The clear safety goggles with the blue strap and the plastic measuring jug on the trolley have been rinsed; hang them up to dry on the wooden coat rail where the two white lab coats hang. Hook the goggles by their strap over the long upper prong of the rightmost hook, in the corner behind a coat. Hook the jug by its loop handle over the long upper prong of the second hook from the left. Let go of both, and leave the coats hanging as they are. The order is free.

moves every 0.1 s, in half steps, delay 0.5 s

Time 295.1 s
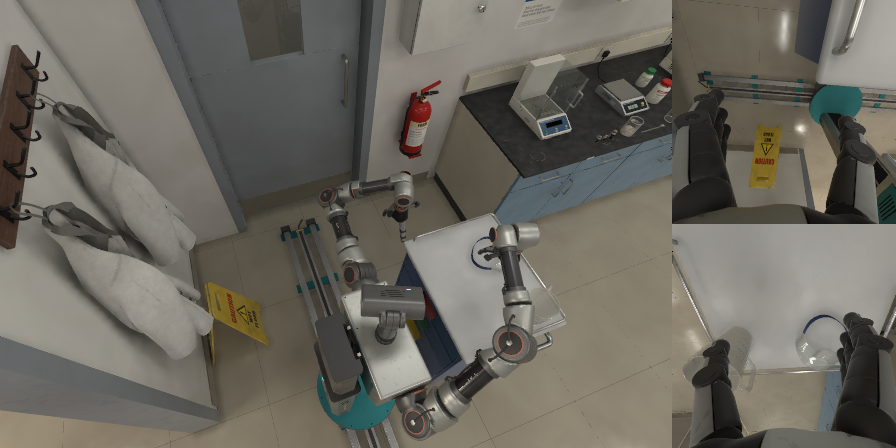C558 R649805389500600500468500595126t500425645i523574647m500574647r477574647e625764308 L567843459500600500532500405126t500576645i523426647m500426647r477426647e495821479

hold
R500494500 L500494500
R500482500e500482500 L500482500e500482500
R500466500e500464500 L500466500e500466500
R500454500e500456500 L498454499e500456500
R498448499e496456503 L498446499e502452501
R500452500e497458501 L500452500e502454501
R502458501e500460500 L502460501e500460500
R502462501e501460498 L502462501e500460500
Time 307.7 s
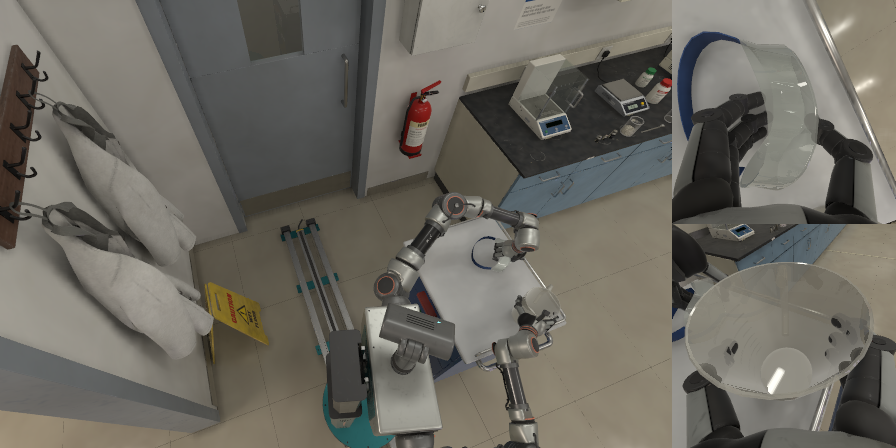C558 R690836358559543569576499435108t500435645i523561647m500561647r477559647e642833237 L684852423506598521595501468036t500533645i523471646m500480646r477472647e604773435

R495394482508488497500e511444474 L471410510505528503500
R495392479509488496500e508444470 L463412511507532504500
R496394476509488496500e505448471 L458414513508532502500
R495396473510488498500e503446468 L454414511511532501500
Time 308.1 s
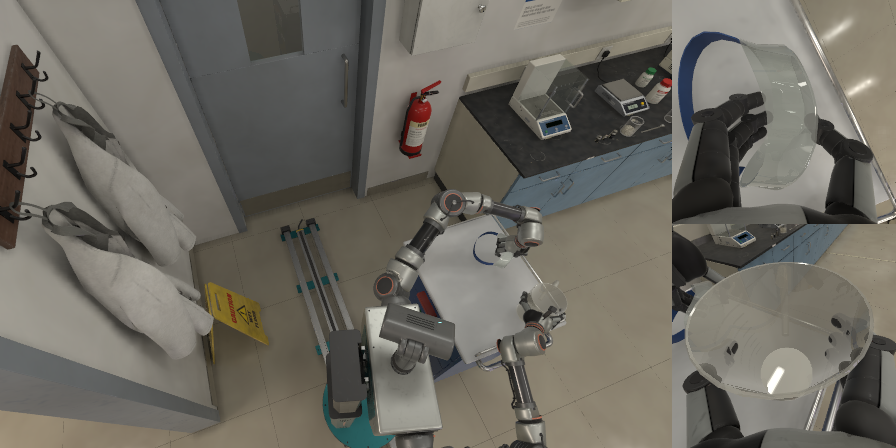C558 R690823357558542569577499436108t500435645i523561647m500561647r477559647e644826237 L683841423507597522594501466036t500533645i523471646m500480646r477472647e602768435

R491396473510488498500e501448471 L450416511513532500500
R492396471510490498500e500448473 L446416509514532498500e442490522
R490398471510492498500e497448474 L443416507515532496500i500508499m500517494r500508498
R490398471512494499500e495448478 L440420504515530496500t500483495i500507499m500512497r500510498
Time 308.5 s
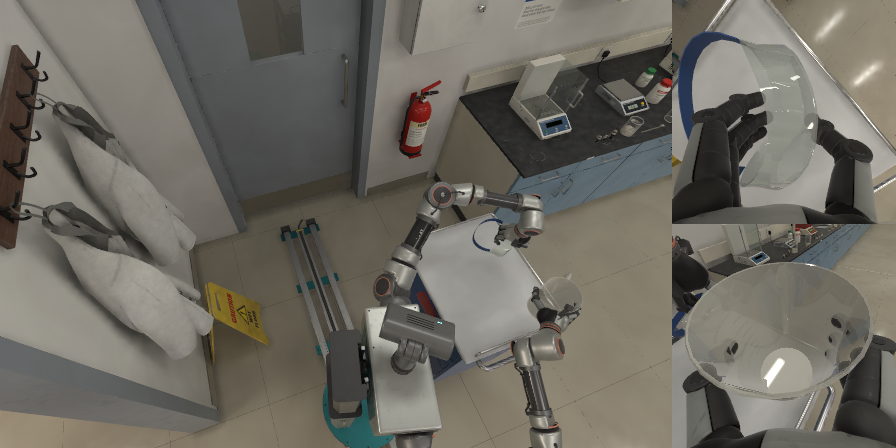C558 R689799353553536577582501443108t500435645i523561647m500561647r477559647e647814232 L675821426510597524584504446036t500533645i523471646m500480646r477472647e592762438

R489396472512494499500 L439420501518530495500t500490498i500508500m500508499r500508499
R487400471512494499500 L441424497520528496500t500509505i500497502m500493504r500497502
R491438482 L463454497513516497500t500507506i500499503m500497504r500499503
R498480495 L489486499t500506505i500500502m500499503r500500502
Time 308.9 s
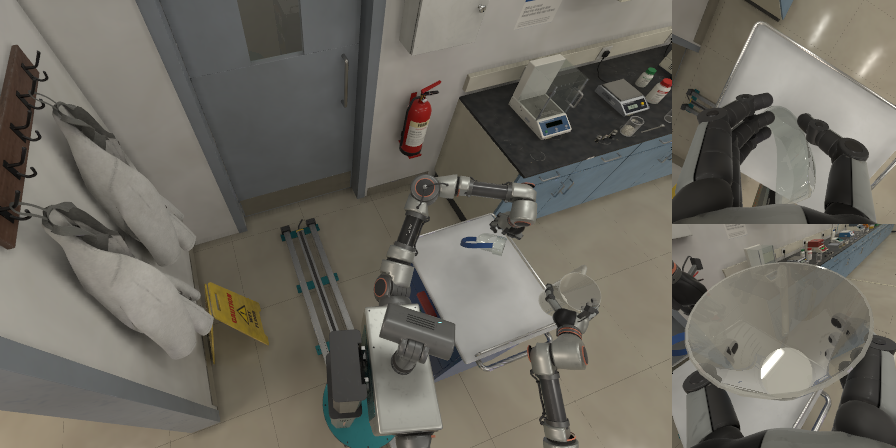C558 R687776347547530583587504450108t500435645i523561647m500561647r477559647e647802225 L664802428519594530569509428016t500520641i523480644m500486645r477481645e579758443

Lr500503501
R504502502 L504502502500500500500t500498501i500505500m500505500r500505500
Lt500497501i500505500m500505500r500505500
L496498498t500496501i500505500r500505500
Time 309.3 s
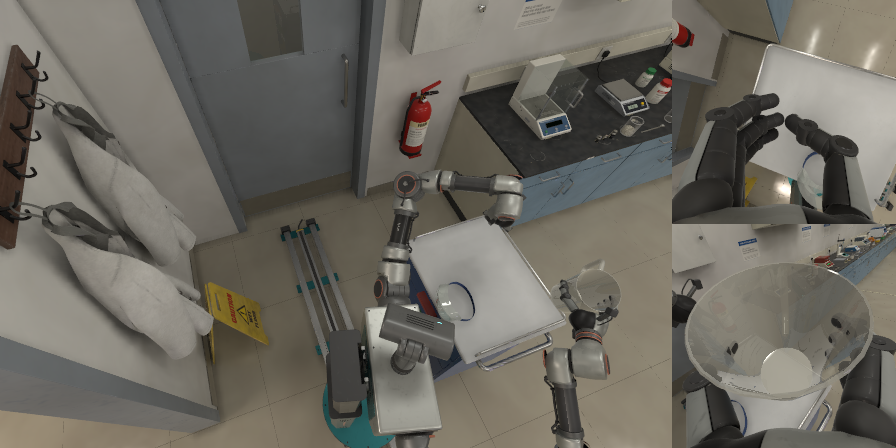C558 R685754341543522587589507454108t500435645i523561647m500561647r477559647e646791221 L652785428530588537552517417005t500513641i523484645m500491645r477486645e566757446

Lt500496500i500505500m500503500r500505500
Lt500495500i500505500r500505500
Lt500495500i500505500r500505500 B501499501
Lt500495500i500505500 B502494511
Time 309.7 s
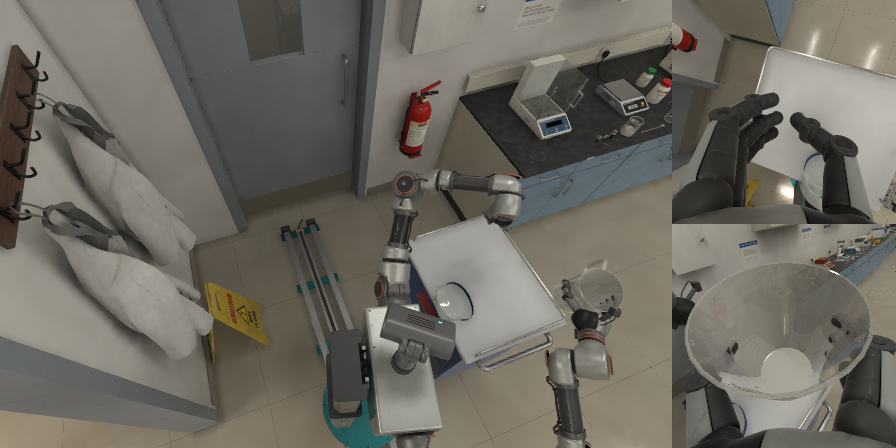C558 R685754341543523587589508454108t500435645i523561647m500561647r477559647e646790221 L652785428530588537552518416006t500516645i523486647m500492647r477488647e565757446

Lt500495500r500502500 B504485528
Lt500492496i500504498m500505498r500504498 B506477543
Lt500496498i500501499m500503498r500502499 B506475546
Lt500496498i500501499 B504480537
